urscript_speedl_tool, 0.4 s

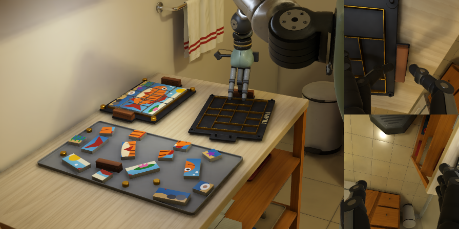R 490 575 1383, 0 100 0, -97 0 25, 126, tips 0 -75 145, 23 74 147, 0 74 147, -23 74 147. L 201 738 1653, 0 100 -1, 31 1 95, 27, tips 0 22 144, 23 -93 137, 0 -22 146, -23 -93 137. Base. Camera 1632, -3 45 89, 100 6 0

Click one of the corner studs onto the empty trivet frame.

speedl(in_tool([0.000, 0.000, 0.000, 0.00, 0.00, 0.00]), a=5) # right
rq_move(0) # right
set_thumb([0.000, 0.000, 0.000]) # right
set_index([0.000, 0.000, 0.000]) # right
set_middle([0.000, 0.000, 0.000]) # right
set_ring([0.000, 0.000, 0.000]) # right
speedl(in_tool([0.060, -0.067, -0.045, 0.00, 0.00, -0.02]), a=5) # left
rq_move(197) # left
set_thumb([0.000, 0.000, 0.000]) # left
set_index([0.000, -0.010, -0.009]) # left
set_middle([0.000, 0.001, 0.002]) # left
set_ring([0.000, -0.010, -0.009]) # left
set_base([0.000, 0.000, 0.000])
